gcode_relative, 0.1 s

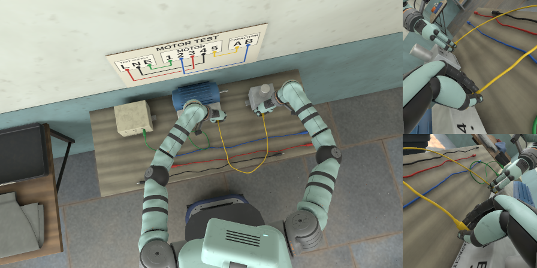R 531 -270 67, -4 -1 -100, -4 100 -1, 8, tips 13 29 104, 17 50 104, 3 49 105. L 540 -71 65, 0 0 -100, 0 100 0, 5, tips 16 -31 105, 18 -47 105, 3 -50 106. Base. Camera 196 33 1485, 21 -1 -98, -20 -98 -3

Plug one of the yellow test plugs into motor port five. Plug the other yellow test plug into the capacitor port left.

T1 G91 G1 X3.0 Y0.2 Z0.5 A0.0 B0.0 C0.0 S0.0
T2 G91 G1 X0.0 Y0.0 Z0.0 A0.0 B0.0 C0.0 S0.0
T2 M100 (thumb) 0.0 1.0 1.0
T2 M100 (index) 0.2 -1.8 0.1
